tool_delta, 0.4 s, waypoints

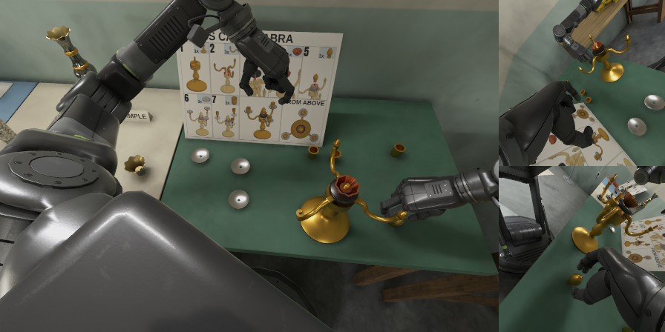R 344 561 200, 0 100 0, -99 0 11, 38, tips 15 20 125, 23 73 126, 7 73 125, -10 40 66, -21 40 60. L 28 388 415, 0 100 -1, -92 0 40, 40, tips 15 -9 116, 15 -84 117, 6 -44 74, -10 -40 66, -21 -39 59. Base. Head 35 57. Camera 610, -2 85 52, 100 2 0

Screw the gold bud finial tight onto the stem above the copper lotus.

R500500514500500500468t500516499i500487499m500488499r500500500l500500500 L500500500500500500501t500500500i500500500m500500500r500500499l500499499 B500500500
